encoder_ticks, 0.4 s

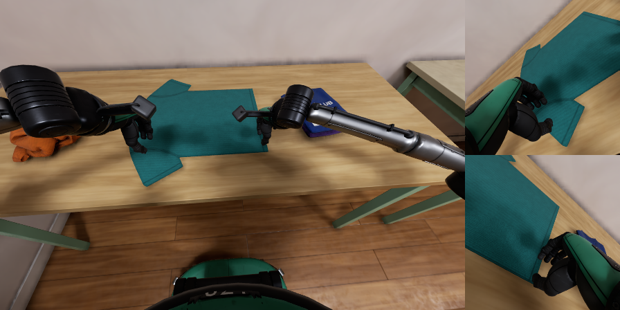R joints 67 50 -71 120 37 -80 67, 502 -129 56, -1 -1 -100, 100 0 -1, 29, tips 15 26 123, 21 70 125, 4 72 125, -12 74 122, -28 75 109. L joints 84 72 -76 139 53 -79 69, 430 187 136, 0 0 -100, -100 0 0, 29, tips 15 -26 123, 21 -70 125, 4 -72 124, -12 -74 122, -28 -76 109. Torso joints 221. Base. Camera 145 -5 461, 59 -5 -81, -7 -100 1
2810,2620,1245,3410,2463,1140,2809,29,15,26,123,21,70,125,4,72,125,-12,74,122,-28,75,109,2999,2870,1186,3633,2647,1152,2832,29,15,-26,123,21,-70,125,4,-72,124,-12,-74,122,-28,-76,109,221,0,0,2048

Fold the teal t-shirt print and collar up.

2798,2620,1239,3404,2448,1151,2812,37,15,21,124,21,73,126,4,73,125,-12,74,122,-28,75,109,2915,2913,1138,3645,2533,1229,2855,37,15,-21,125,21,-73,126,4,-73,125,-12,-74,122,-27,-75,109,221,0,0,2048
